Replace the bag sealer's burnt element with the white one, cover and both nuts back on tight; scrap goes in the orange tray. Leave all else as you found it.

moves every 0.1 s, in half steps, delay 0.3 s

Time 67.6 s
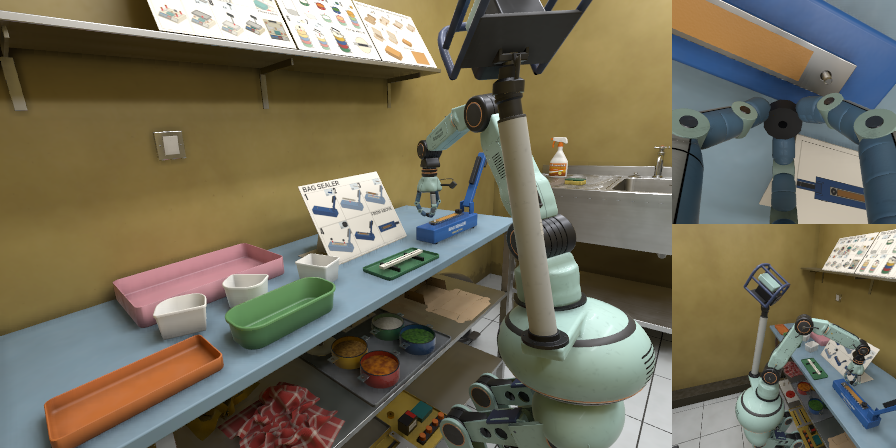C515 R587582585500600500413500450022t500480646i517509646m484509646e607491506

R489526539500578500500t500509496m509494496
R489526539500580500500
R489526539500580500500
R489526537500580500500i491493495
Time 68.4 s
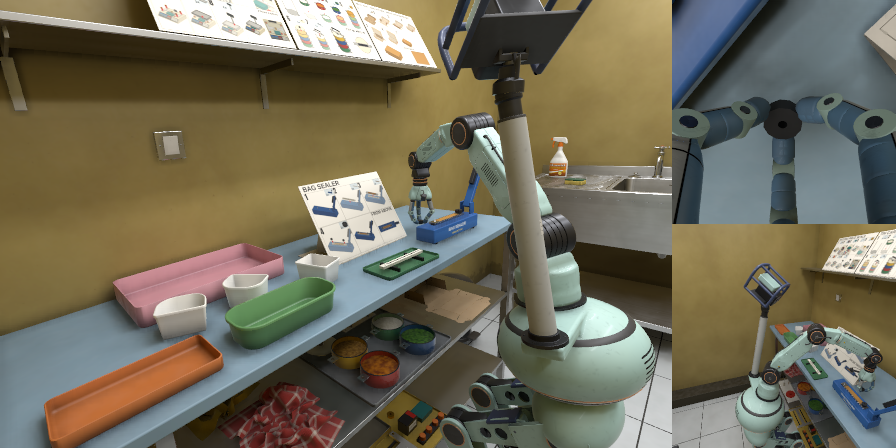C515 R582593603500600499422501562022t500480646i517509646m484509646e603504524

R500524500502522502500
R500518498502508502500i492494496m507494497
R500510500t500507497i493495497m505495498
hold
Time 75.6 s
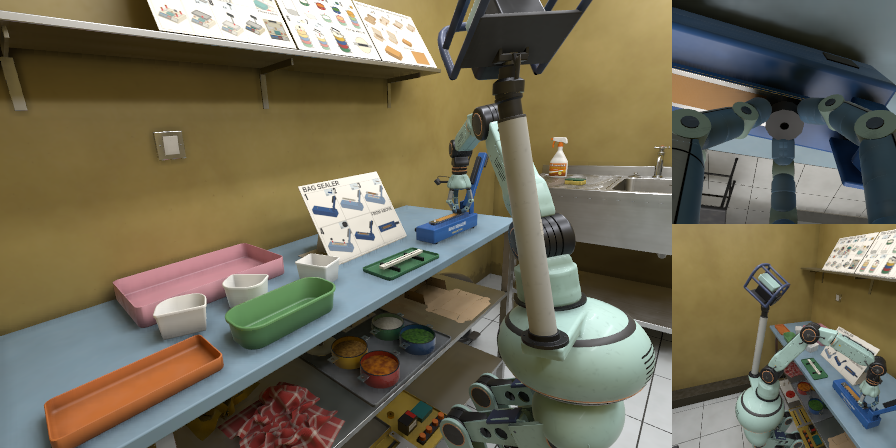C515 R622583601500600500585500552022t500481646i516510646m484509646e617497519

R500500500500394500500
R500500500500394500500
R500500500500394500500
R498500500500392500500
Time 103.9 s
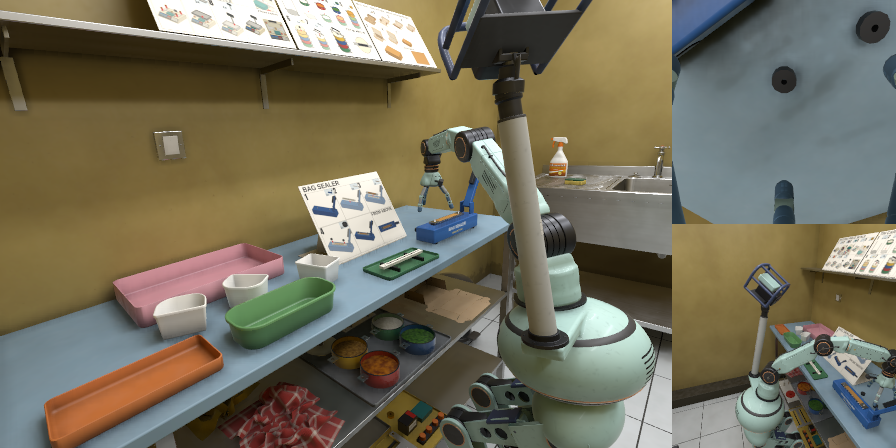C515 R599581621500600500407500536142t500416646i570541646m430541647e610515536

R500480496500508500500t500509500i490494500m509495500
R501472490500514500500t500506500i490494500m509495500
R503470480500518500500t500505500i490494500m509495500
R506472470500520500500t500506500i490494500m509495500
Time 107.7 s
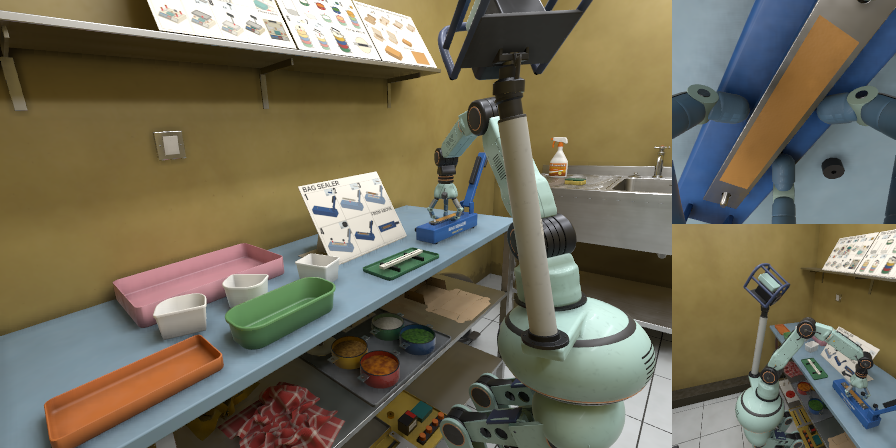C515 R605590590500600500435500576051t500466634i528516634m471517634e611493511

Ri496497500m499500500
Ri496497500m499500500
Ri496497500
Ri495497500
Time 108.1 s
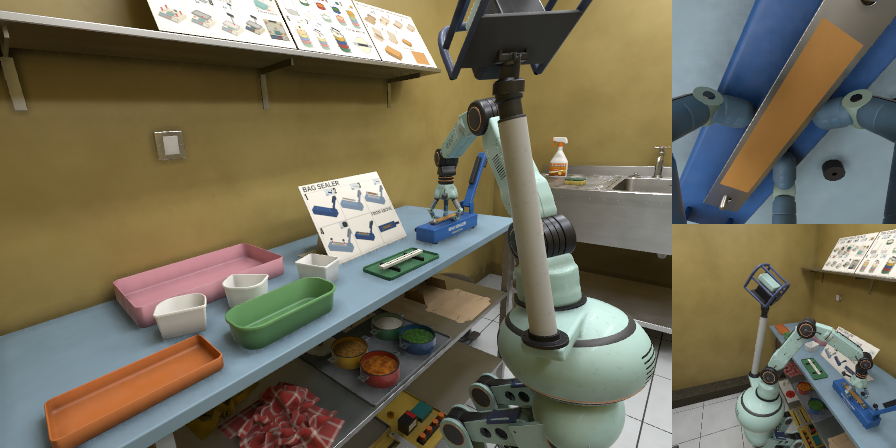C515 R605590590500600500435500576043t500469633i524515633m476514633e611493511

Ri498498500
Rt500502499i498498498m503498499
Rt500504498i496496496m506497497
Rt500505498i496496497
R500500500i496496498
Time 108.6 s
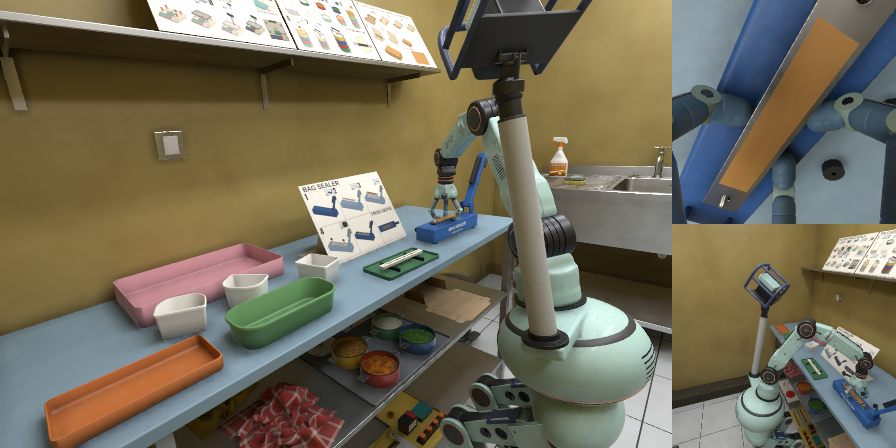C515 R605590590500600500435500576042t500468633i521513633m474515633e611493511

R498498502m501498500
R498492502
R500484502
R500480500i497496498m502498499
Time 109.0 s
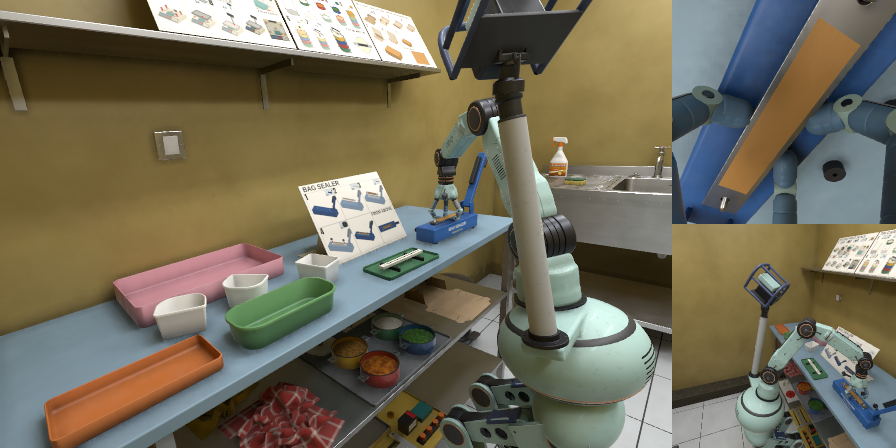C515 R605590590500600500435500576037t500469632i519513632m479513631e611493511

R500478500
R500476500
R500478500
R500486500
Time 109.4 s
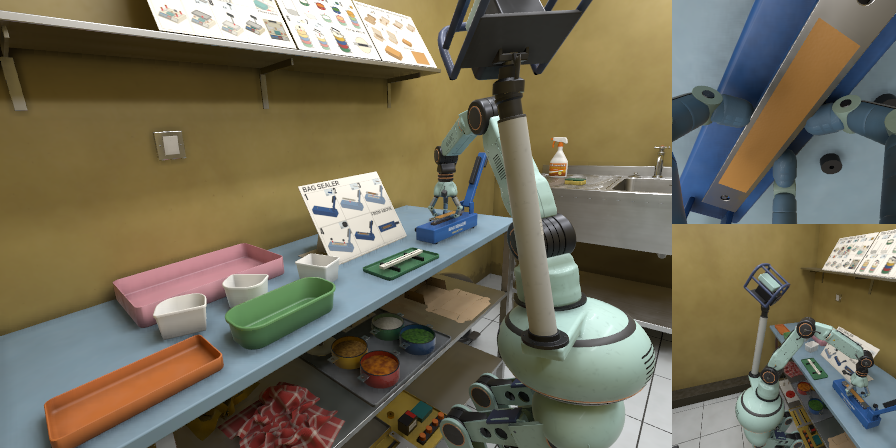C515 R605587590500600500435500576037t500469633i519513632m479513631e611493510

hold
hold
hold
R500490500
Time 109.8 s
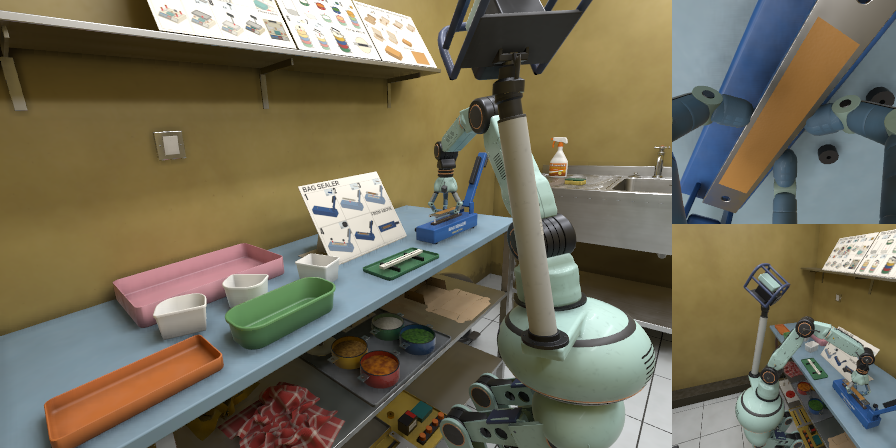C515 R605583590500600500435500576037t500469633i519512632m479513631e612492509

R498476506
R486464521
R473460540
R457476563
R446498580
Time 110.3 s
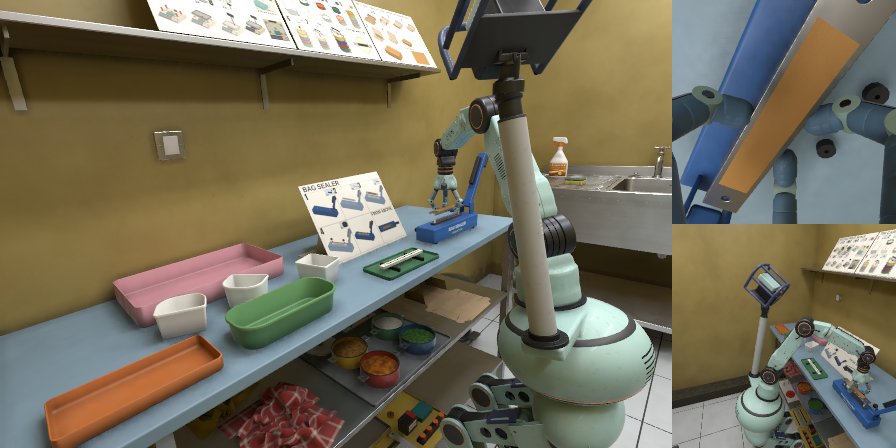C515 R604580591500600500435500576037t500469633i519512632m479513631e612492509

R444512586
R444520586
R446526584
R446534582502498502500
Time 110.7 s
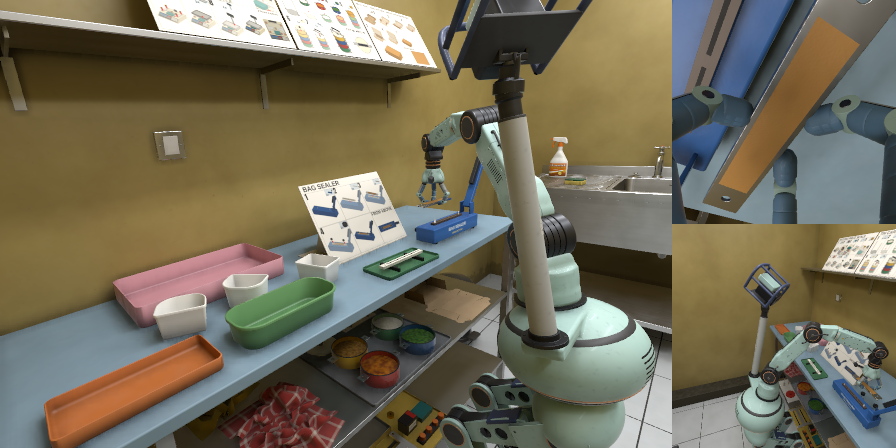C515 R594576605500600499435501576036t500469633i519512632m479513631e609499519

R455554567
R466576550
R484586529
R495584510502500500500
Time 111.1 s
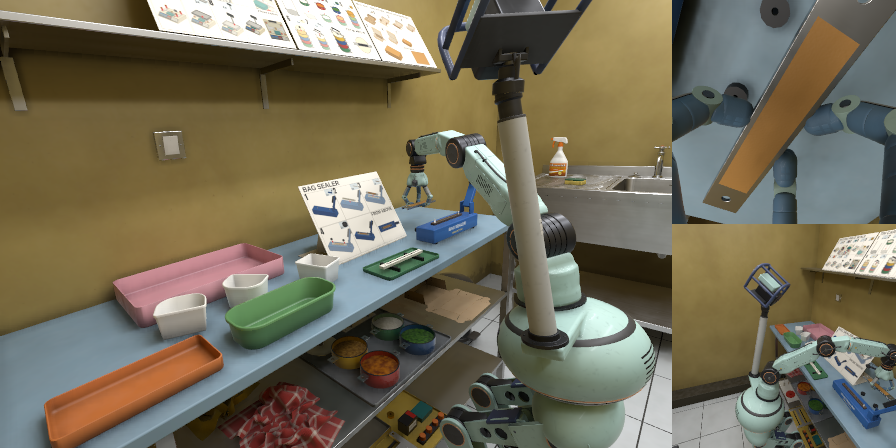C515 R583582623500600499435501576036t500469633i519512632m479513631e604519538

R500566500
R500546500
R500528500
R500516500
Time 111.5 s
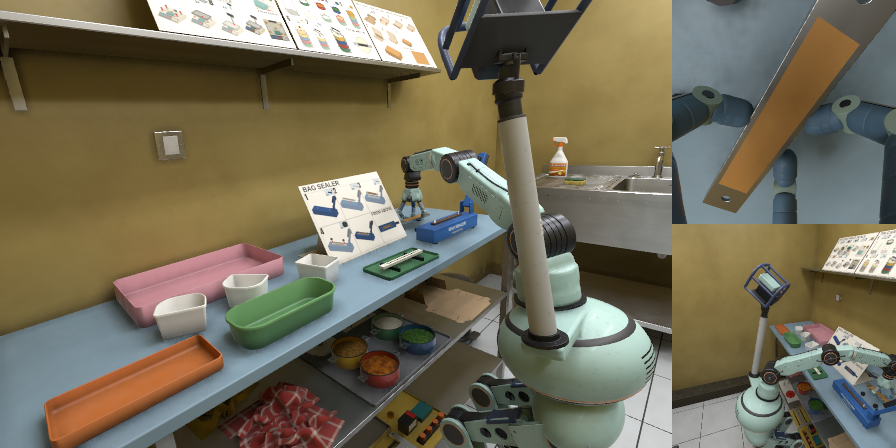C515 R579600628500600500435500576036t500469633i519512632m479513631e602532545

R500508500
hold
hold
Rt500503499i498497499
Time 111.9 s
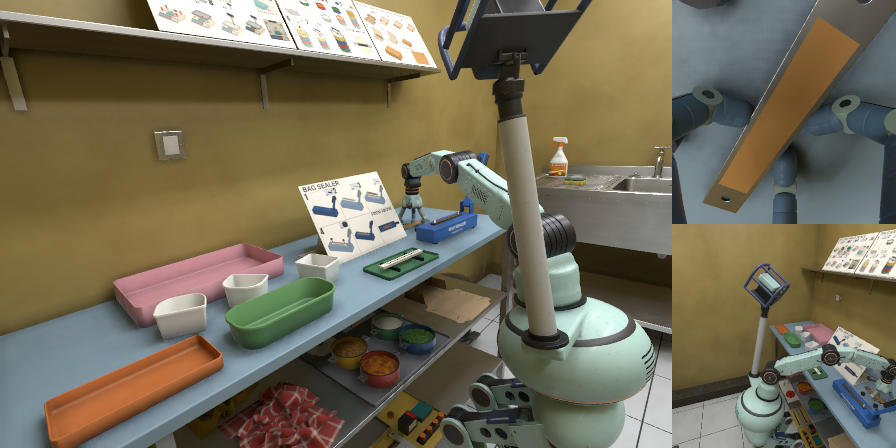C515 R580605628500600500435500576036t500469633i519512632m479513631e601533545

Rt500501500i499499500m500499500
Rt500499501i501500500m499501500
Rt500497504i503501500m497502500
Rt500497505
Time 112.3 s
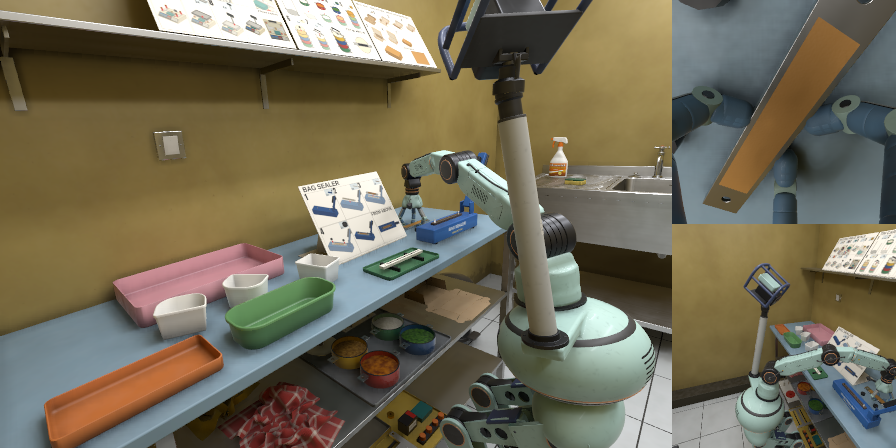C515 R580606628500600500435500576036t500469632i519513632m479513631e601533545

R500502500
R500494500t500496504i502500500m498500500
R500482500t500495503i501500499
R500456500t500495502
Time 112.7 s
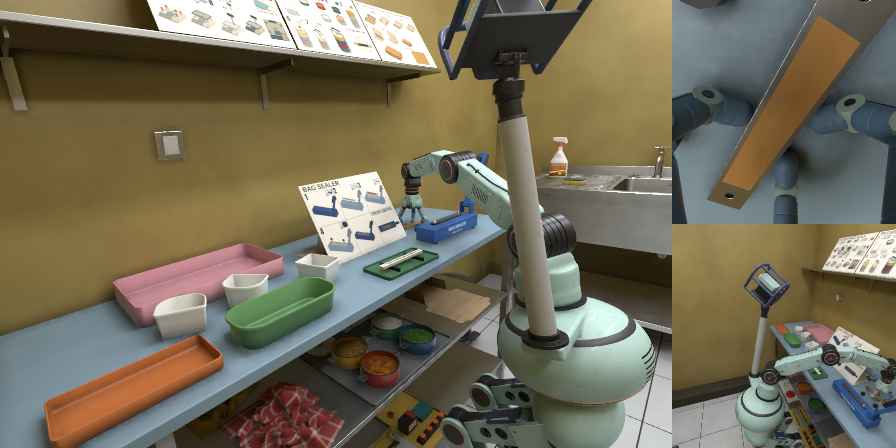C515 R579605628500600500435500576041t500469634i521514632m477515631e601533545

R500432498t500502497i505503501m497501501
R502412494t500504496i506502502m497501502
R507406488t500503497m497501502
R516412469
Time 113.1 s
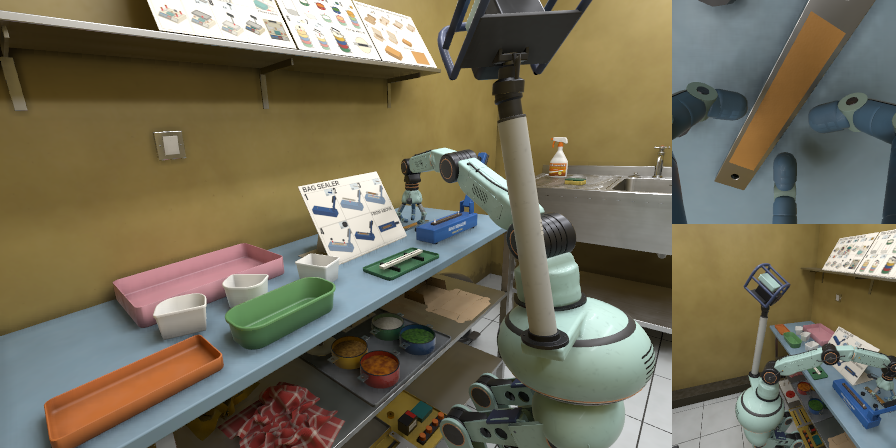C515 R579598628500600500435500576045t500464637i522514631m475515631e601532545

R526426446
R533448426
R540468413
R543480409
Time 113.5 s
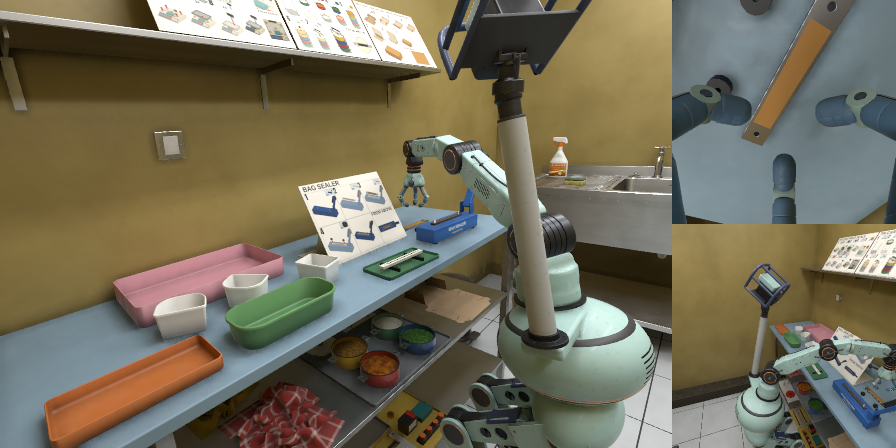C515 R582579624500600501435499576049t500467634i528516633m472516633e603525541

R543484407
R543490407
R540498411
R533520426498502500500
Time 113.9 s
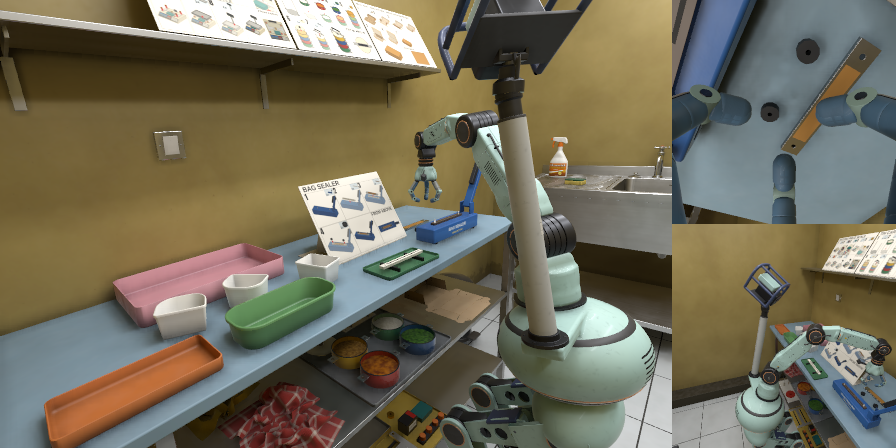C515 R591573605500600501435499576049t500467634i528516633m472516633e607502523

R524538448
R514540471
R507530490
R500514498
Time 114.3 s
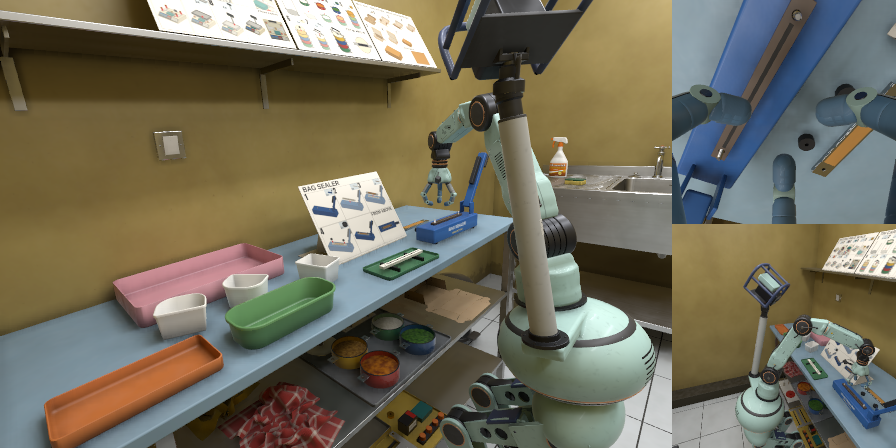C515 R599575587499600501435499576049t500467634i528516633m472516633e611490505

R500504500
R500500500
hold
R500500502t500505499i497498499m504498499
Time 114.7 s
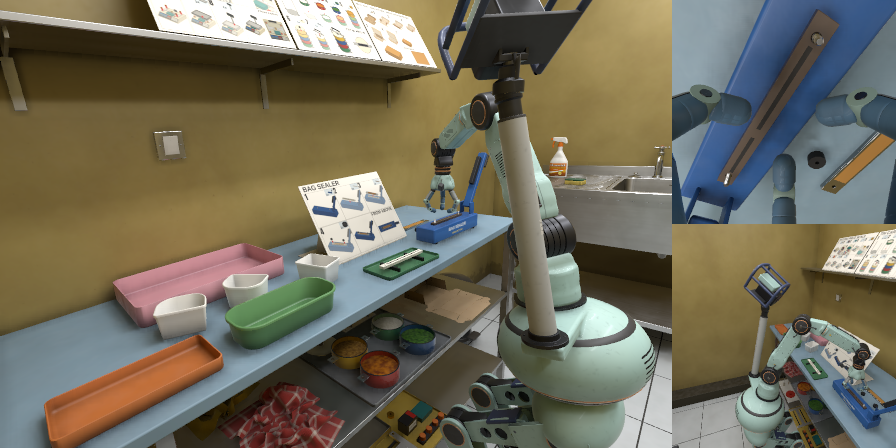C515 R600580585499600500435499576049t500467634i528516633m472516633e611489504

R506502506t500505498i494497498m506496498
R513506511t500504499i497498499m503498499
R523514518t500504498i494496497m506496497
R529522522t500500501i500500501m499500501
R521528516t500499501i501501501
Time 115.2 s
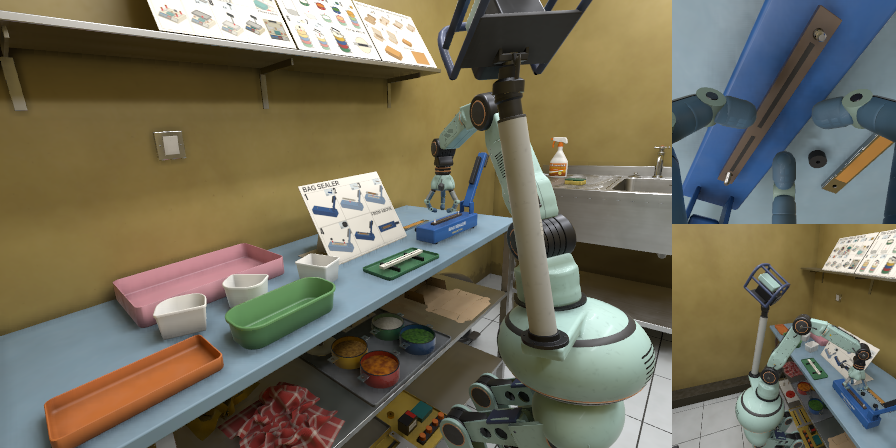C515 R601581585500600500435500576041t500471632i524514632m476514632e611490504

R508530505
R500526500
R498520500
R500518500
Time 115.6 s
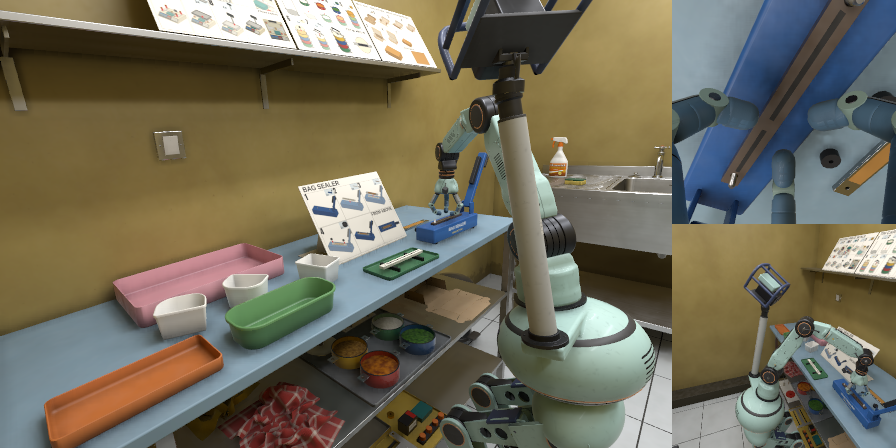C515 R605586589499600500435500576039t500472633i523514632m476513633e612492509

R500516500
R500510500
hold
Rm500501500
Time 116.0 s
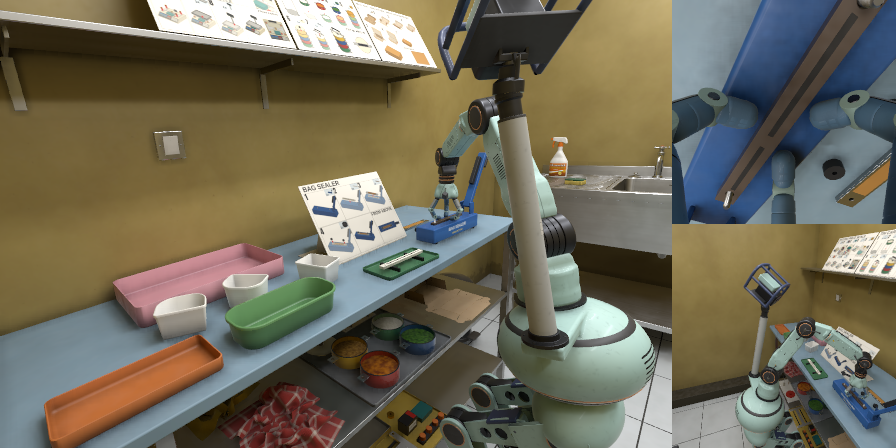C515 R605590589500600500435500576040t500472633i524514633m476514633e612493510

hold
Rt500506500i495497500m505498500
Rt500501500i499499500m501500500
Rt500503499i497498498m504498498
Rt500504498i494496497m506496497
hold
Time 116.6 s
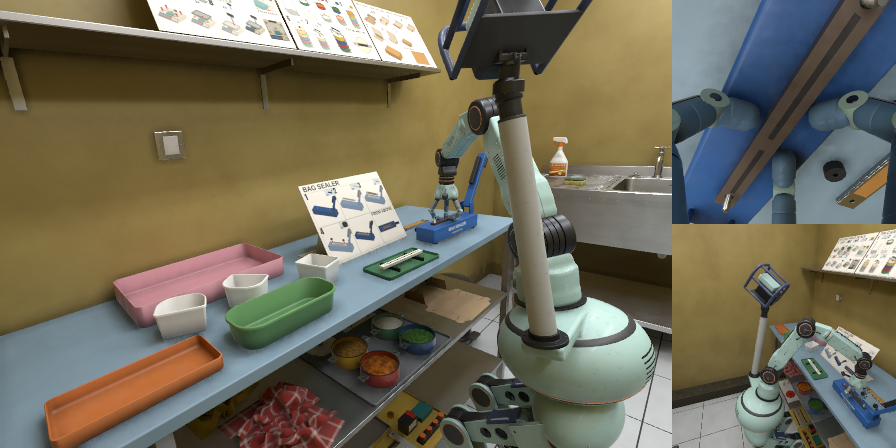C515 R605590589500600500435500576035t500475632i522513632m478513632e612493510

R500496500
R500488500t500503500i497498499m503498499
R500480500
R500476500t500504499i497498499m503498499
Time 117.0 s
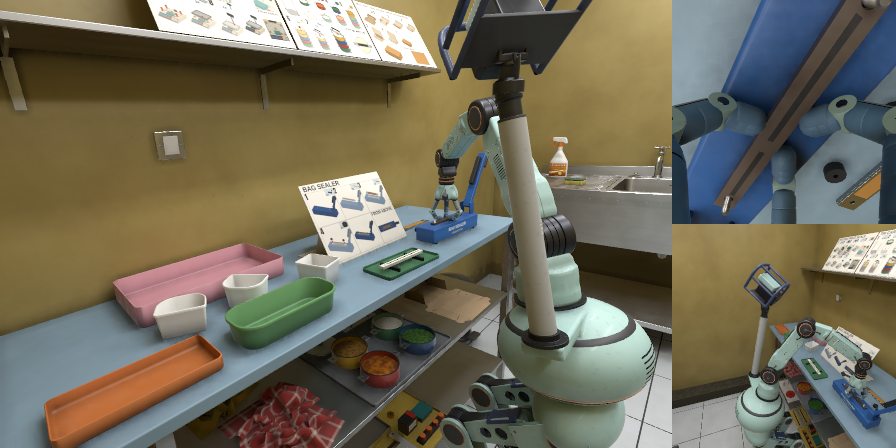C515 R605591589500600500435500576025t500478631i517510630m483510630e612493510

R500468500t500505498
R500458498i497497499m503497499
R507442490
R514432479
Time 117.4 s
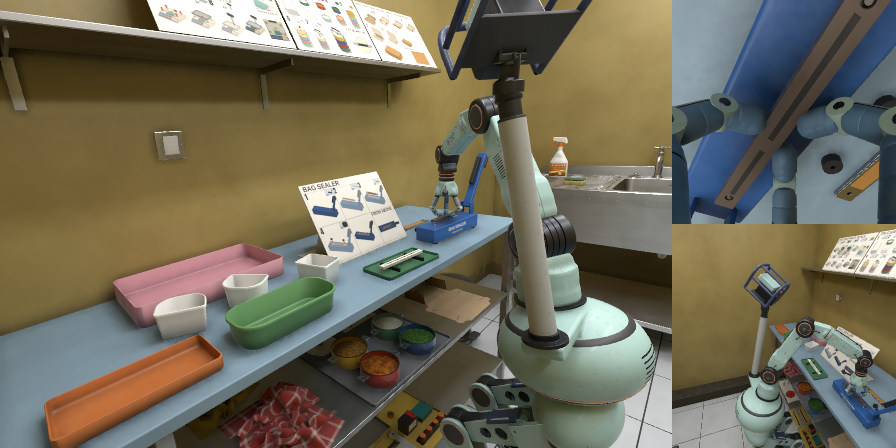C515 R605586589500600500435500576023t500479632i515510630m485510630e612492509

R531440452m503497499
R545456427
R550474419
R545488427
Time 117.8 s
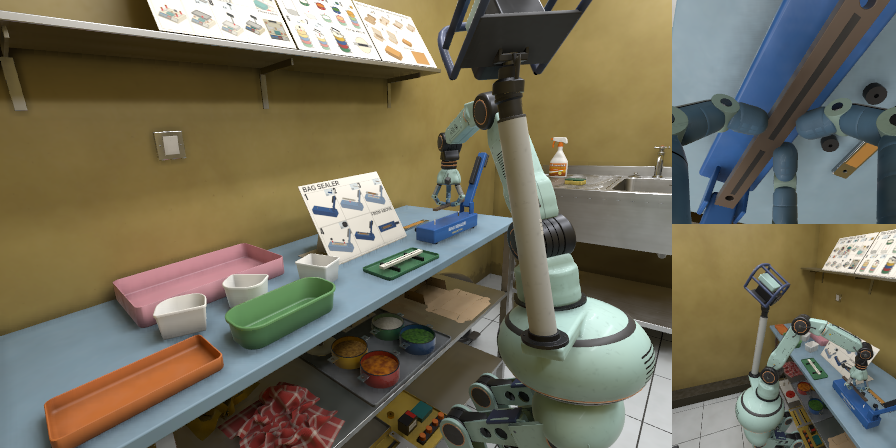C515 R607574585499600501435499576021t500479632i515510630m485510630e613489504

R534494446
R520498467498500498500
R509500485
hold
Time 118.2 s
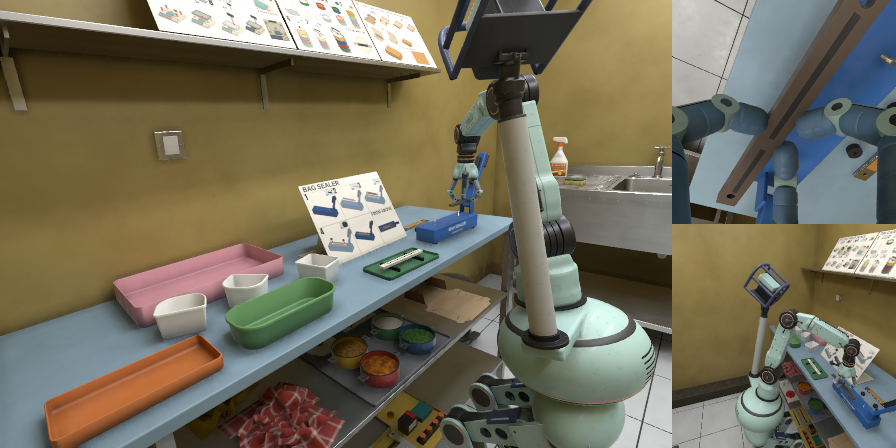C515 R617569569499600501435499576021t500479632i514510630m486510631e615483487

hold
hold
R498488500
R490478497502500502500
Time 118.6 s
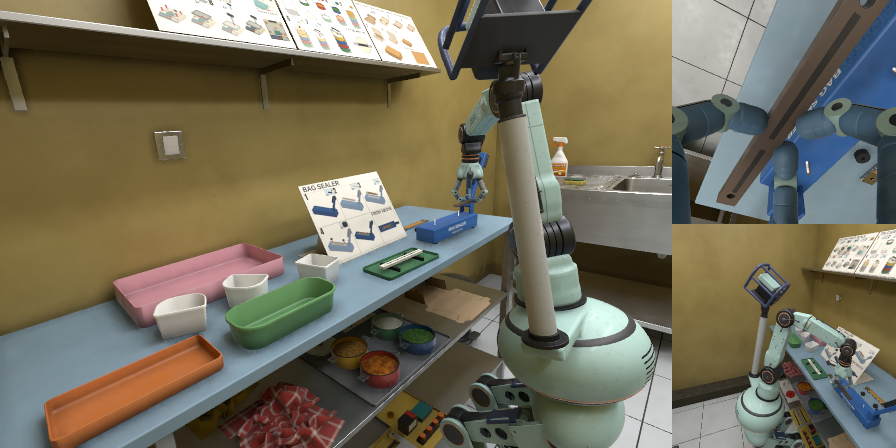C515 R619569566500600500435500576021t500479632i514510630m486510631e615482483

R463476491506500506500
R435480487509500509500
R411488482509498509500
R399498479509498509500
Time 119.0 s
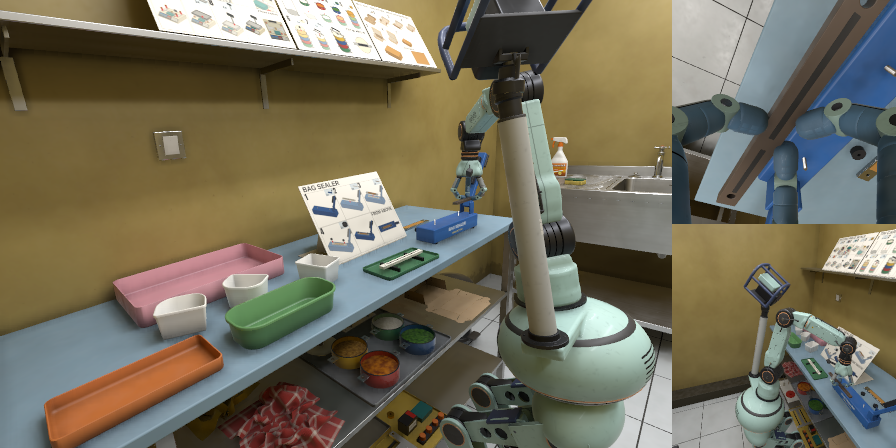C515 R617566566499600501435498576021t500479632i514510630m486510631e615482482

R395502479509500511500
R393502476511500511500
R396502475511500511500
R396502473509498511500
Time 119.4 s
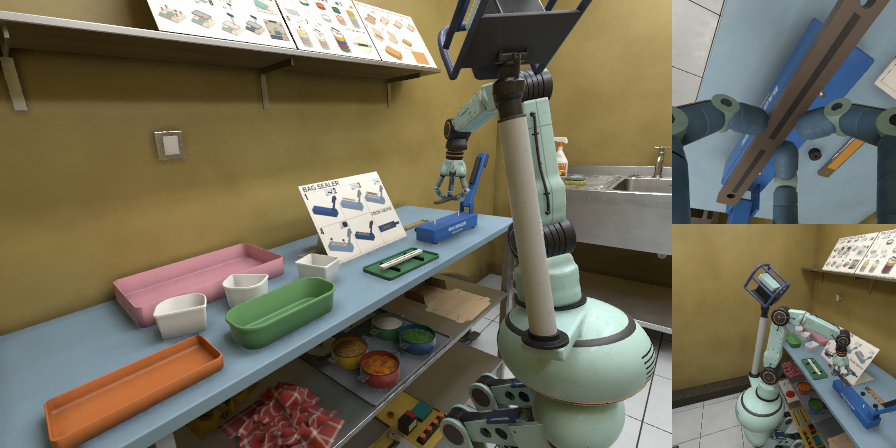C515 R598564562493599509435489575021t500479632i514510630m486510631e615481475

R394504468509498513500
R394504464509500513500
R399502459511500511500
R401502457511498511500
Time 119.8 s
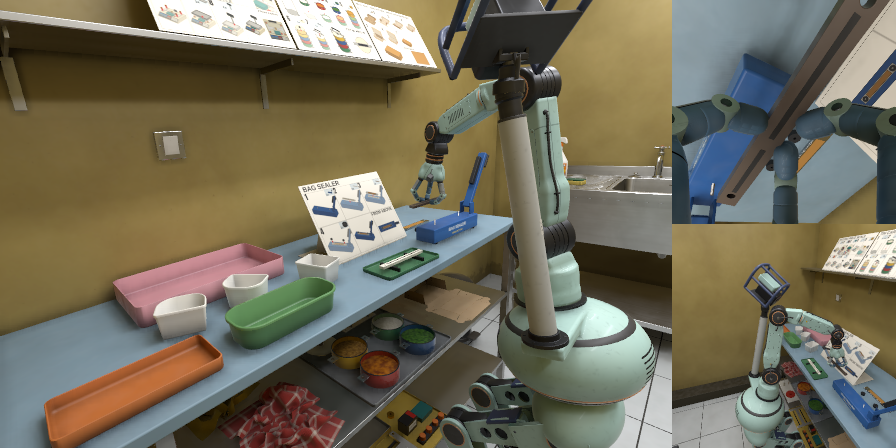C515 R575565557486598516436479574021t500479632i514509630m486510631e617480471

R401504451509498511500
R404504445509498511500
R406504439509498511500i498497499m502496498
R408504433509498511500
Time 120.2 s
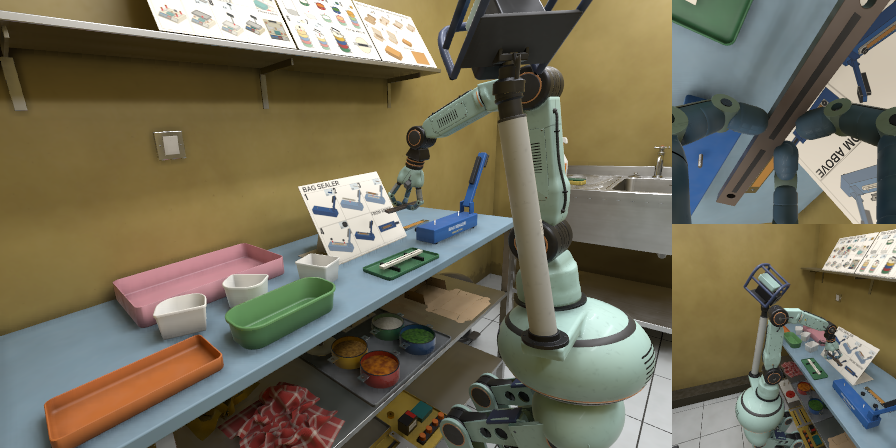C515 R553565548479595524437468571021t500479632i514509630m486510631e620480471

R413504432511500511500
R415504430511500511500
R417504428509498511500
R421506428509498511500
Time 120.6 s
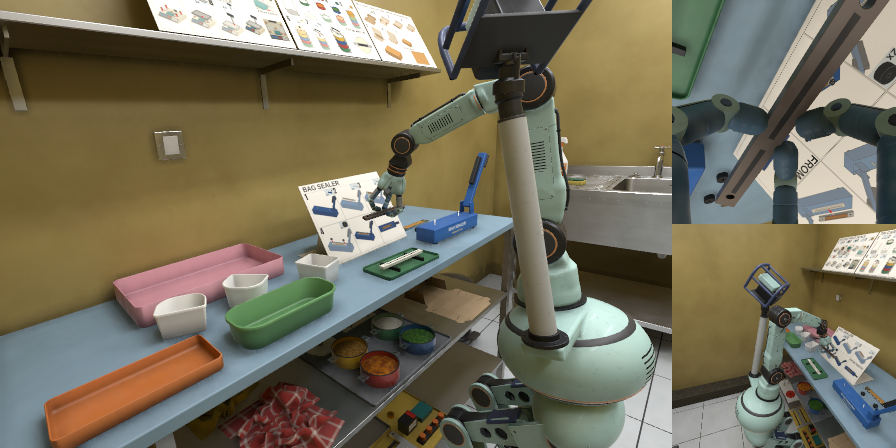C515 R533566535473591531439459568020t500479632i514509631m486509631e620480474

R429514433509498511500
R442522446507498511500
R464526467505498508500
R485526487504498504500
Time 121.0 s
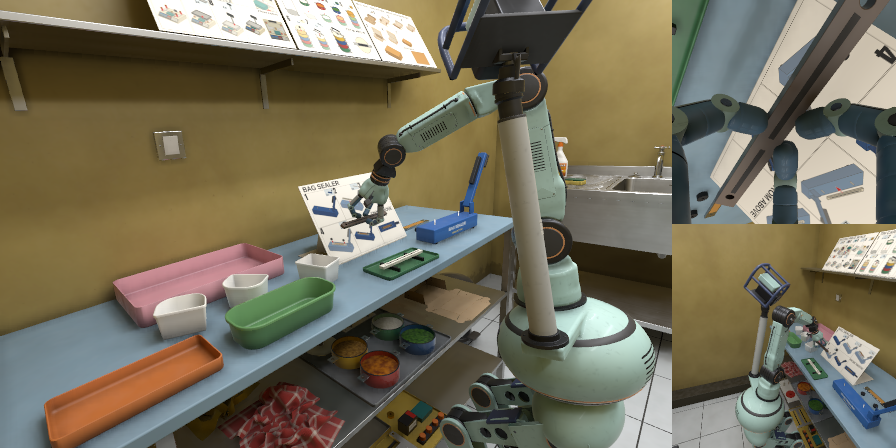C515 R515567520466586539443449564020t500479632i514509631m486509631e615481478

R496516496
hold
hold
hold
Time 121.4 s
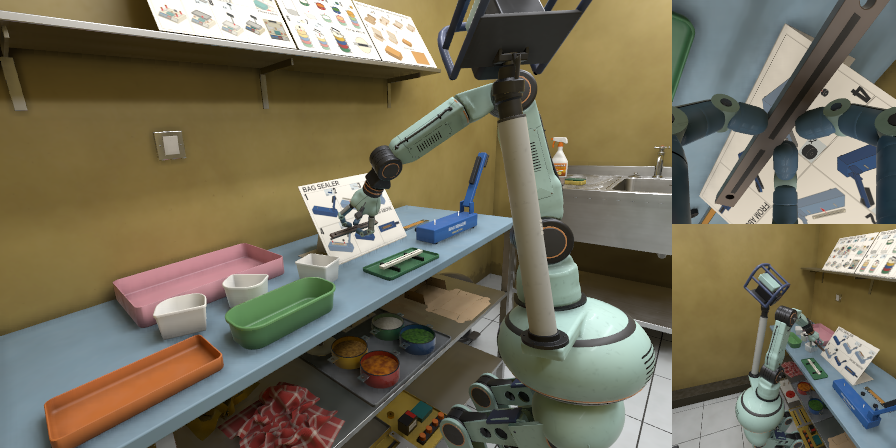C515 R508572514462583542444444561020t500479632i514509631m486509631e609482479

hold
B499502500
B499506500
B500509500
B501512500
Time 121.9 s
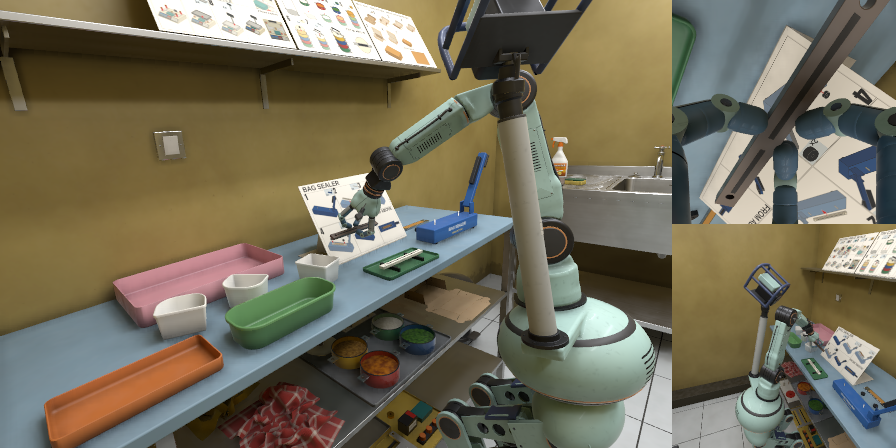C515 R508572514462583541444444561020t500479632i514509631m486509631e609482479

R500500502 B500515500
B500518500
B500521500
B500523500
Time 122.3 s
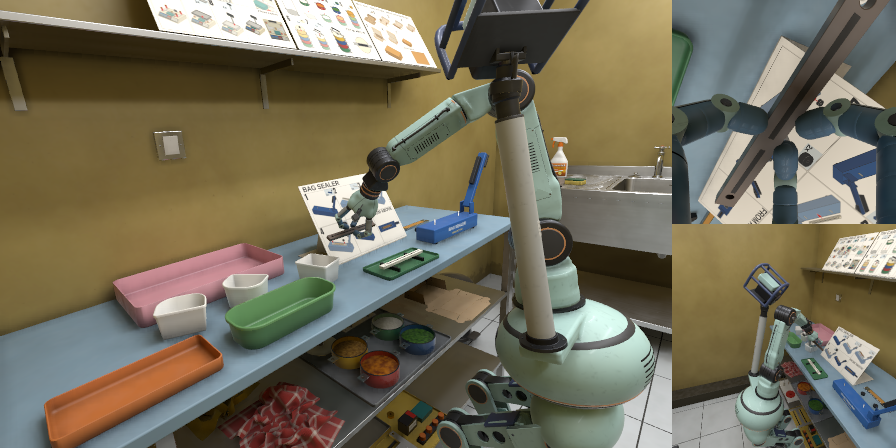C515 R505572511462583541444444561020t500479632i514509631m486509631e607482476

B500526500
B500528500
B500530500
B500532499
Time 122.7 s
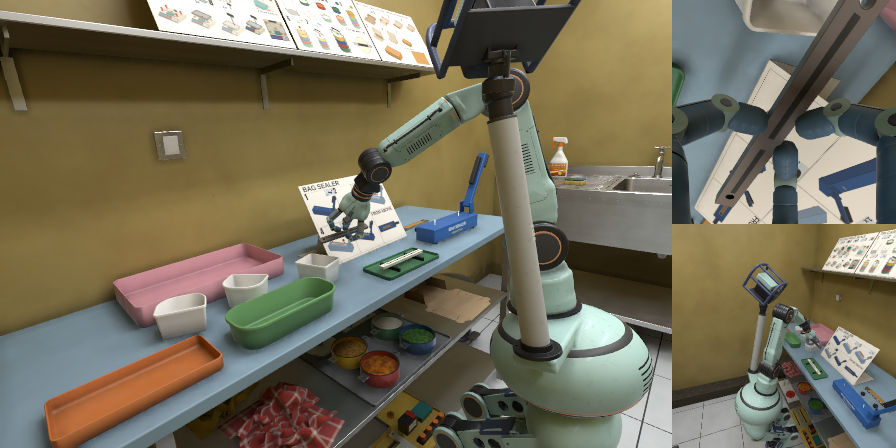C515 R499572504462583541444444561020t500479632i514509631m486509631e600482470

B500533499
B500535500
B500536500
B500537500
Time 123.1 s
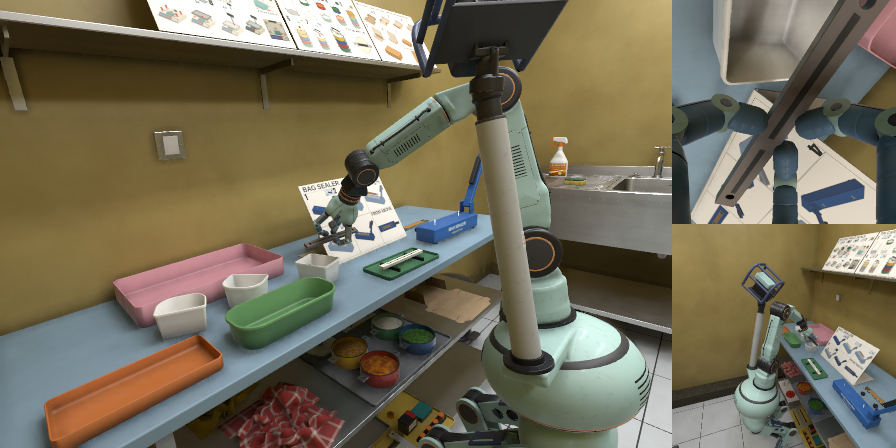C515 R489572495462583541444444561020t500479632i514509631m486509631e591482461

B500538500
B500539500
B501540500
B501540500
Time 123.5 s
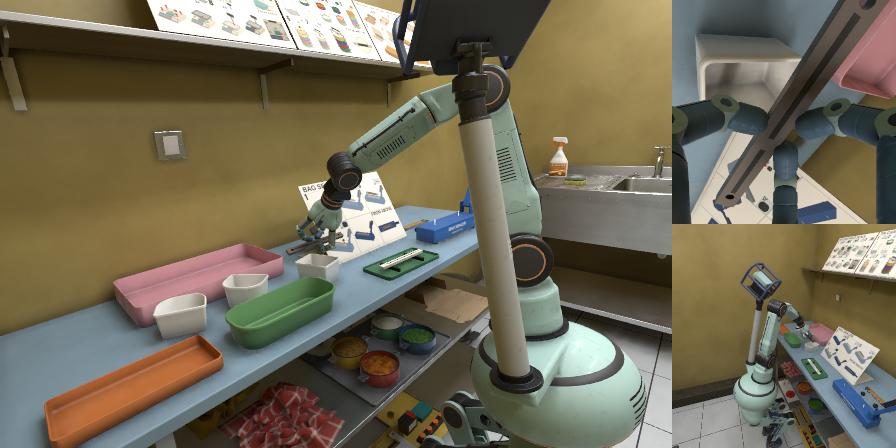C515 R478572484462583541444444561020t500479632i514509631m486509631e580482450

B500540500
B500539499
B500539499
B500537500
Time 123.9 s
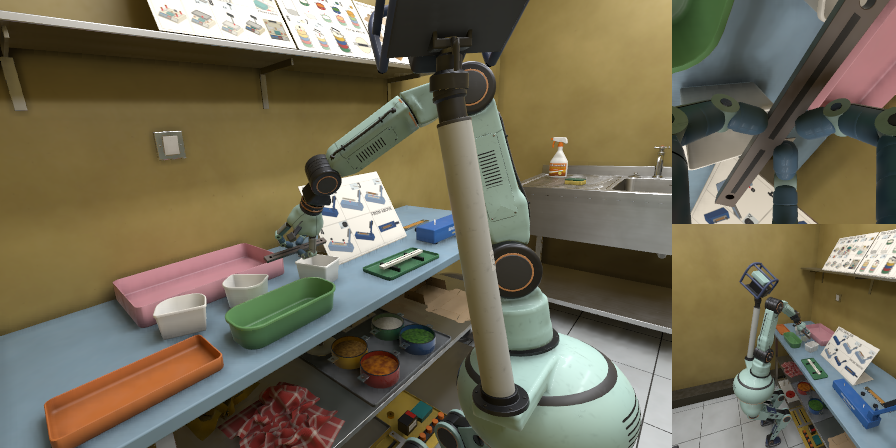C515 R465572473462583541444444561020t500479632i514509631m486509631e567482439

B500536500
B500535500
B500534500
B500532500
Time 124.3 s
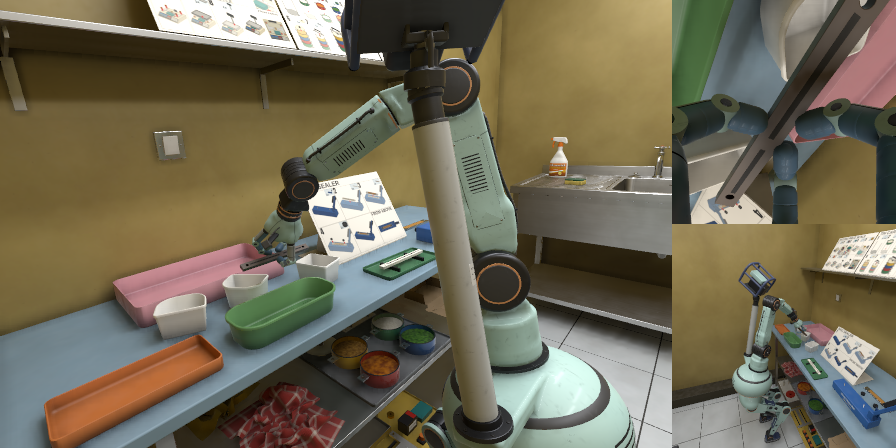C515 R453572461462583541444444561020t500479632i514509631m486509631e555482427

B500530500
B500528500
B500525500
B500523500
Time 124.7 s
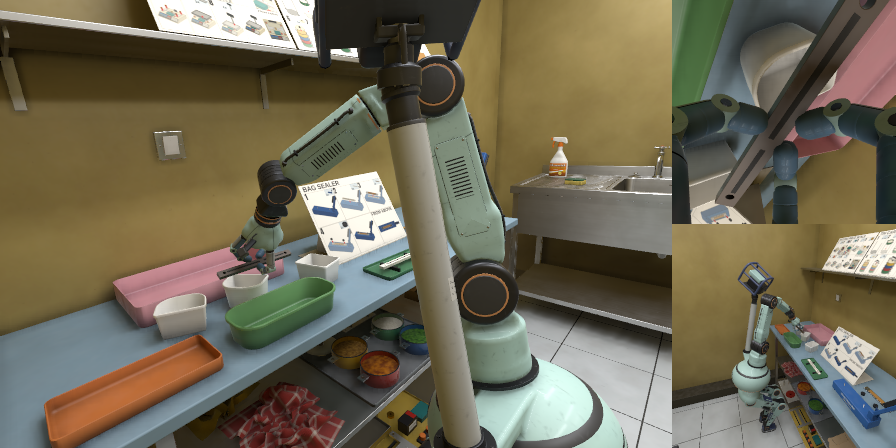C515 R442572451462583541444444561020t500479632i514509631m486509631e544482417

B500521500
B500518500
B500515500
B500512500
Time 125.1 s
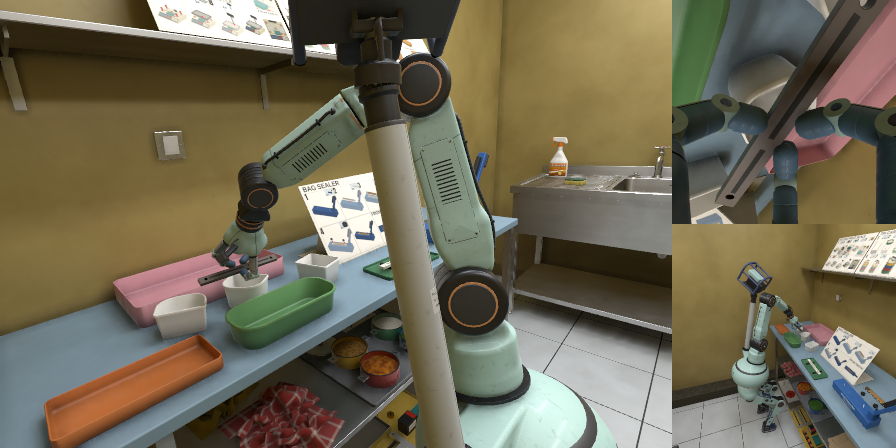C515 R434572444462583541444444561020t500479632i514509631m486509631e536482409

B500509500
B500506500
B500503500
hold
